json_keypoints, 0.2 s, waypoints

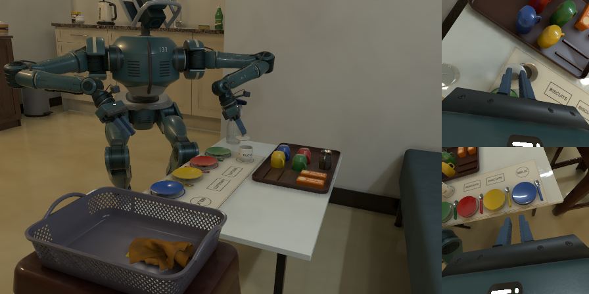R 467 -116 176, 45 54 -71, 77 -64 0, 17. L 324 368 120, 16 46 -87, 94 -34 -1, 16. Base. Camera 1752 -201 543, -90 30 -31, 30 95 4
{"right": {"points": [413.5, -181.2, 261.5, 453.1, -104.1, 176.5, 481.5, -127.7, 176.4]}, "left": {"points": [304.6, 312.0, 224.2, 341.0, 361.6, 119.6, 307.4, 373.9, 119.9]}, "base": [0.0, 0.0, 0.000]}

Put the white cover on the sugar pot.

{"right": {"points": [413.4, -181.2, 261.4, 452.9, -104.1, 176.4, 481.4, -127.7, 176.3]}, "left": {"points": [304.2, 309.4, 223.7, 337.6, 359.7, 119.0, 309.7, 369.9, 119.2]}}
